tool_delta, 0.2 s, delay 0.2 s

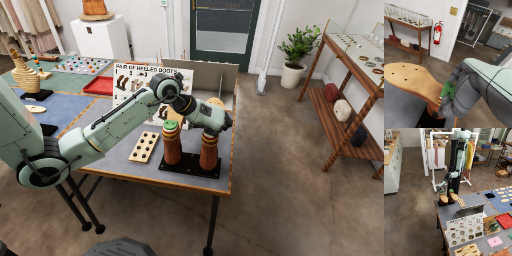R 73 489 568, 9 94 34, 98 -2 -19, 27, tips 22 24 130, 23 87 131, 8 54 76, -13 52 67. Base. Camera 714, 0 65 76, 100 -1 0

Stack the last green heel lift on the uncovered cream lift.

R501500497500500500501t500499500i500501500m500500501r500500500 B500500500
